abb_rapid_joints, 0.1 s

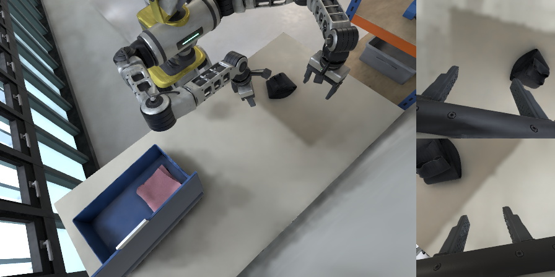R joints 103 13 -96 109 -90 70 42, 367 67 109, 16 25 -96, 83 -56 -1, 55. L joints 107 35 -97 73 -77 98 -52, 530 221 181, -1 0 -100, -100 -1 1, 85. Torso joints 322. Base. Camera 724 -338 883, -39 19 -90, 63 77 -11
T_ROB_R: MoveAbsJ [103.1,13.2,-96.3,109.2,-90.0,69.6,41.6], vmax, fine, tool0;
T_ROB_R: g_MoveTo 55.3;
T_ROB_L: MoveAbsJ [107.2,35.5,-96.6,73.0,-77.4,97.6,-52.1], vmax, fine, tool0;
T_ROB_L: g_MoveTo 85.4;
Set_torso [322.2];
Set_base [0.0,0.0,0.0];

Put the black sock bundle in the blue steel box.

T_ROB_R: MoveAbsJ [101.1,3.6,-95.5,100.7,-91.4,67.8,38.2], vmax, fine, tool0;
